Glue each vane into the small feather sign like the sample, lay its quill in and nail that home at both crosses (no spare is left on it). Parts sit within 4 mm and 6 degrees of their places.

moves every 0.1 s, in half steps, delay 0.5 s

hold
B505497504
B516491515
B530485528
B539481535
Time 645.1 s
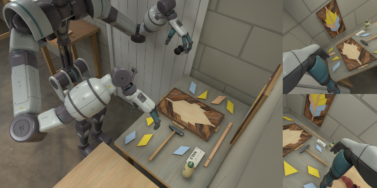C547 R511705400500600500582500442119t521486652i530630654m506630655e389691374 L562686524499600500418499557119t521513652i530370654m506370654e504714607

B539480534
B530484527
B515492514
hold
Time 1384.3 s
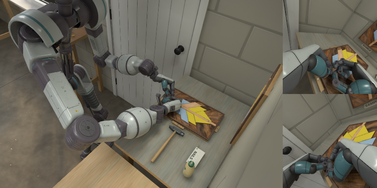C547 R557751475498545589600510497003t524541633i527575635m509554593e447684364 L557753479524558422413477456000t521448653i526435655m509446588e435751578

Lt501499500i500501500m500500502
Lm500500503
Lm500500503
Lt501497499i500503499
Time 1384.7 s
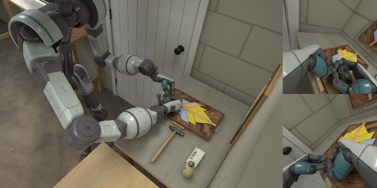C547 R558751475498545589600510497003t524541634i527575635m509554593e447684364 L556753479524558422413477456000t521448653i525435655m509446588e435751578

hold
hold
Lt501496499
Li500504499m500500499
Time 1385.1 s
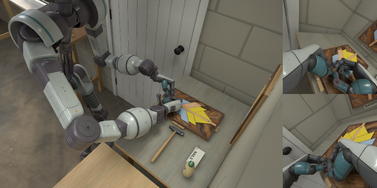C547 R558751475498545589600510497003t524541634i527575635m509554593e447684364 L557753479524558422413477456000t521450654i525434656m509446590e435751578

hold
hold
Lt500499500i500501500
L499500498m500500501
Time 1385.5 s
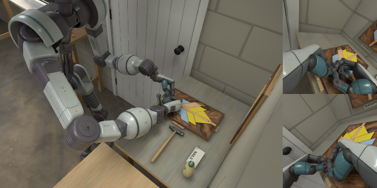C547 R557751475498545589600510497003t524541634i527575635m509554593e447684364 L556753479524558422413477456000t520450653i525434655m509446591e435751578

Lm500500502
L499502496
R500500500
L497502497m500500501
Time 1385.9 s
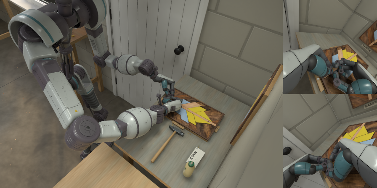C547 R558751475498545589600510497003t524541634i527575635m509554593e447684364 L556753479524558422413477456000t521449653i525435655m509446590e435751578

hold
L499500498
Rt500499500
Lt501500500
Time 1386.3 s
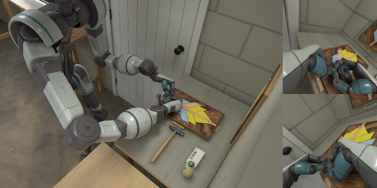C547 R557751475498545589600510497003t524541633i527575635m509554593e447683364 L556753479524558422413477456000t520450654i525434655m509446592e435751578

hold
hold
R498500501
R497500503
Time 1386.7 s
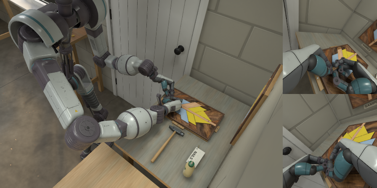C547 R558750474498545589600510497003t524541633i527575635m509554593e447683364 L556753478524558422413477456000t520449653i525437655m509446593e435751577

R495500504
R495502504 Lt501496499i500504499
R494502502 Li501504499m500500499
Lt502500500i500499500m500500498
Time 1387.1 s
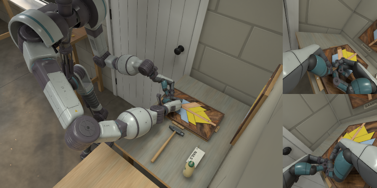C547 R557750475498545589600510497004t524541633i527575635m509554593e447683363 L556753478524558422413477456000t520449653i525437655m509446593e435751577

Lt502496499i501504499
Lt502499500i500499501
Lm500500501
Rt501501500
